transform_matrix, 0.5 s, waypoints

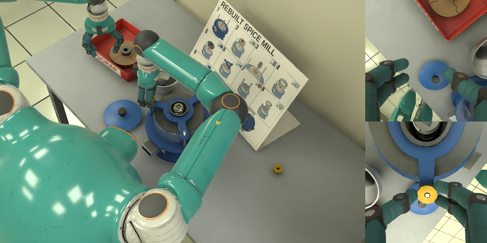R 400 99 170, -1 0 -100, -94 -35 0, 21, tips 0 -20 145, 12 18 146, -12 19 146. L 441 318 203, 1 1 -100, 66 -76 0, 49, tips 0 34 145, 12 -32 147, -12 -32 146. Base. Camera -293 -529 1382, 46 34 -82, 60 -80 1
right matrix: 0.354 -0.935 -0.005 0.400 -0.935 -0.354 0.000 0.099 -0.002 0.005 -1.000 0.170; gripper: 0.021; thumb: 0.000 -0.020 0.145; index: 0.012 0.018 0.146; middle: -0.012 0.019 0.146
left matrix: 0.755 0.655 0.006 0.441 0.655 -0.755 0.005 0.318 0.008 0.000 -1.000 0.203; gripper: 0.049; thumb: 0.000 0.034 0.145; index: 0.012 -0.032 0.147; middle: -0.012 -0.032 0.146
base: 0.000 0.000 0.000

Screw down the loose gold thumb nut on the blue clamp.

right matrix: -0.666 -0.746 -0.004 0.399 -0.746 0.666 0.002 0.099 0.001 0.004 -1.000 0.170; gripper: 0.007; thumb: 0.000 -0.008 0.141; index: 0.012 0.009 0.143; middle: -0.012 0.010 0.143
left matrix: 0.755 0.655 0.005 0.440 0.655 -0.755 0.005 0.318 0.007 -0.001 -1.000 0.203; index: 0.012 -0.032 0.146
